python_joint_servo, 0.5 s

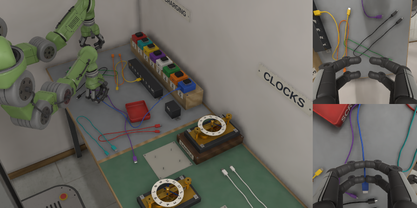R joints -47 18 41 33 133 117 -15, 453 153 842, 6 -13 -99, -92 -38 0, 0, tips 18 -5 131, 18 4 131, -18 7 129, -18 -7 129. L joints 24 13 50 52 116 153 80, 537 405 970, 1 0 -100, -98 20 -1, 16, tips 18 16 131, 18 -16 131, -18 -16 130, -18 16 131. Torso joints 746. Base. Camera 80 -1079 1966, 36 64 -68, 87 -50 -1
right.servo_j([-0.819, 0.320, 0.711, 0.576, 2.323, 2.044, -0.267])
right.gripper.move(0.000)
right.move_thumb(0.018, -0.005, 0.131)
right.move_index(0.018, 0.004, 0.131)
right.move_middle(-0.018, 0.007, 0.129)
right.move_ring(-0.018, -0.007, 0.129)
left.servo_j([0.424, 0.234, 0.877, 0.901, 2.019, 2.669, 1.395])
left.gripper.move(0.016)
left.move_thumb(0.018, 0.016, 0.131)
left.move_index(0.018, -0.016, 0.131)
left.move_middle(-0.018, -0.016, 0.130)
left.move_ring(-0.018, 0.016, 0.131)
torso.move(0.746)
base.move(0.000, 0.000, 0.000)

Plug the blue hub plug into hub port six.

right.servo_j([-0.731, 0.260, 0.804, 0.724, 2.224, 2.372, 0.339])
right.move_thumb(0.018, 0.017, 0.112)
right.move_index(0.018, -0.029, 0.100)
right.move_middle(-0.018, -0.022, 0.104)
right.move_ring(-0.018, 0.022, 0.104)
left.servo_j([0.425, 0.233, 0.877, 0.901, 2.019, 2.669, 1.395])
left.move_ring(-0.018, 0.016, 0.130)
